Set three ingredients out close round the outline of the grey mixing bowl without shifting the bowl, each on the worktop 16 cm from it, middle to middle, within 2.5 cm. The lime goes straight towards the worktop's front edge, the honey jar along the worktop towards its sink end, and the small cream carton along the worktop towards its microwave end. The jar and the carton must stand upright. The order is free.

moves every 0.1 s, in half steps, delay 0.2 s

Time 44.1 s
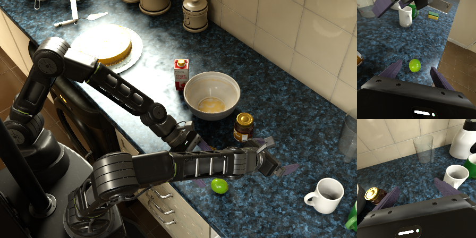C552 R565788435562562549562500422110e454708369 L512808426564566462449500414089e402716471

R496496501 L521538485500500500460
L513524491499500498460
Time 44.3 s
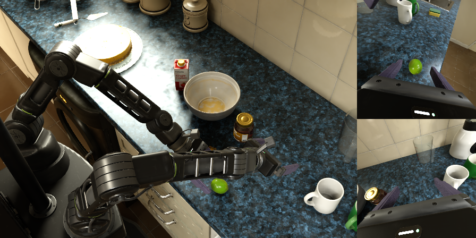C552 R565788435562562549562500422110e454708369 L516814424564567462449500414089e408720472

L505510496500500497460
L500500500500500497466
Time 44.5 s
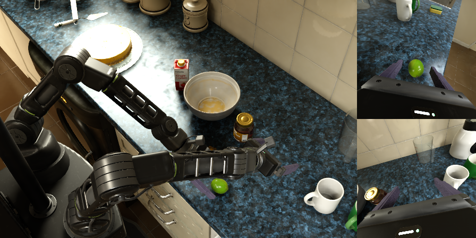C552 R564788435562562549562500422110e453708369 L518818423564567462449500414079e411723473

L497498500500500500500
hold
